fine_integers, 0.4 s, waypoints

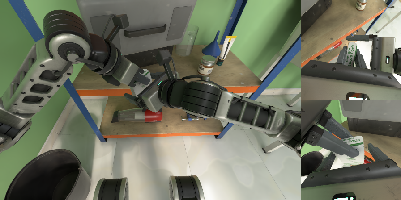R 428 18 110, 70 58 -42, 69 -70 18, 100. L 427 13 141, 45 -52 -73, -76 -65 0, 25. Camera 120 -3 372, 68 -2 -73, -3 -100 0
42804,1786,11045,-22078,-10538,-15175,10046,42669,1269,14137,24169,-11214,9653,2528

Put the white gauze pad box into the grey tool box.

41742,-107,10489,-22077,-10530,-15162,10046,42479,1868,15537,24175,-11207,9669,2278
